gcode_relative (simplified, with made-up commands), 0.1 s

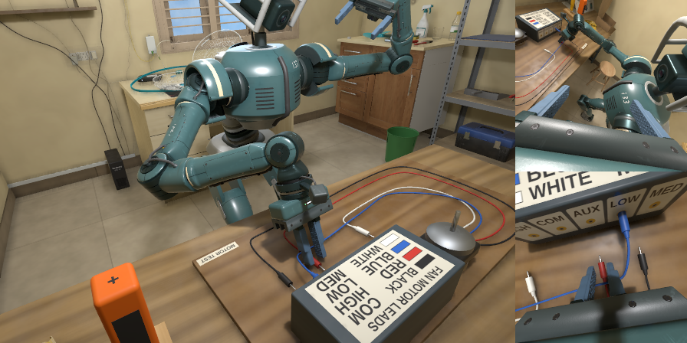R 566 -277 33, 42 0 -91, 0 -100 0, 21. L 243 183 384, -1 -83 -56, -93 -20 31, 110. Base. Camera 867 -602 460, -72 49 -49, 58 81 -4

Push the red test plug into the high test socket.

T1 G91 G1 X-0.9 Y-0.3 Z-1.6
